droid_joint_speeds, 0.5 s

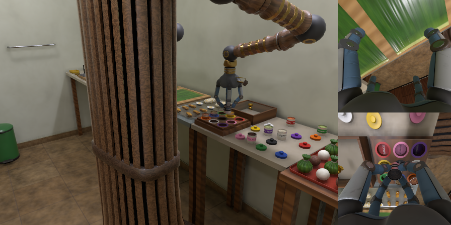R joints 25 72 -112 104 66 -74 -39, 553 8 122, 0 0 -100, -58 82 -1, 36, tips 0 -27 178, 28 0 178, 0 29 178, -28 0 178. L joints 9 67 87 67 -67 -84 13, 616 736 163, 0 0 -100, 0 -100 0, 195, tips 0 110 179, 110 0 179, 0 -110 179, -110 0 179. Torso joints 526. Base. Camera -667 -752 581, 67 67 -34, 70 -71 -2

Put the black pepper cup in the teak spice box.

[-0.05, -0.04, -0.01, 0.02, -0.05, -0.01, 0.08, 0.89, 0.000, 0.000, 0.000, 0.000, 0.000, 0.000, 0.000, 0.000, 0.000, 0.000, 0.000, 0.000, 0.00, 0.00, 0.00, 0.00, 0.00, 0.00, 0.00, 0.00, 0.000, 0.000, 0.000, 0.000, 0.000, 0.000, 0.000, 0.000, 0.000, 0.000, 0.000, 0.000, 0.000, 0.000, 0.000, 0.000]
